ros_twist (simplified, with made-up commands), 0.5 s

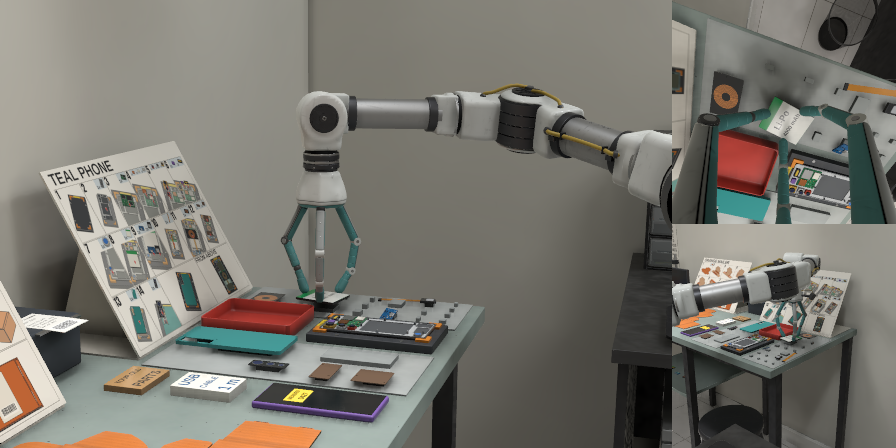R 691 -261 33, 0 0 -100, -98 22 0, 53, tips 0 -30 199, 31 16 199, -31 16 199. Base. Camera 153 1343 476, 30 -93 -19, -95 -30 0

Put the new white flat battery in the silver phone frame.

twist: {linear: {x: -0.142, y: 0.117, z: 0.015}, angular: {x: 0.00, y: 0.07, z: 0.21}}
gripper: {position: 0.039}
thumb: {thumb_x: 0.000, thumb_y: 0.000, thumb_z: 0.000}
index: {index_x: 0.000, index_y: 0.000, index_z: 0.000}
middle: {middle_x: 0.000, middle_y: 0.000, middle_z: 0.000}
cmd_vel: {linear: {x: 0.000, y: 0.000}, angular: {z: 0.000}}
